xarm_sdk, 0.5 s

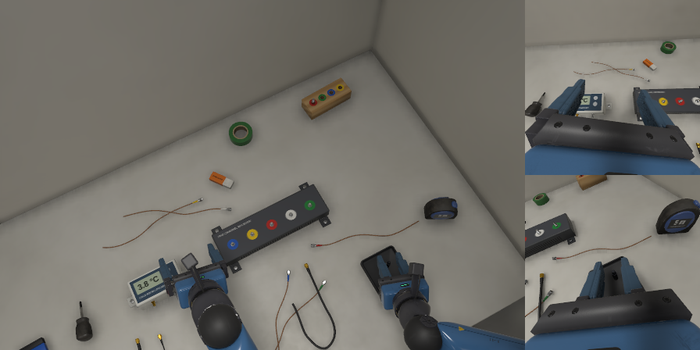R 333 -274 55, 62 -52 -58, -64 -77 0, 32. L 649 31 178, 76 -27 -59, -46 -86 -20, 94. Base. Camera 285 121 1318, 30 -27 -92, -75 -66 -5
right.set_servo_cartesian([333.3, -274.0, 55.1, 179.8, -54.3, -39.5])
right.set_gripper_position(288)
left.set_servo_cartesian([648.8, 30.6, 178.0, -161.6, -51.2, -42.6])
left.set_gripper_position(850)
base.move(0.0, 0.0, 0.0)

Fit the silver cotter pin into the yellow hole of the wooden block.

right.set_servo_cartesian([354.2, -283.7, 106.6, 179.9, -54.3, -39.5])
right.set_gripper_position(325)
left.set_servo_cartesian([648.9, 30.6, 178.0, -161.6, -51.2, -42.6])
base.move(0.0, 0.1, 0.0)
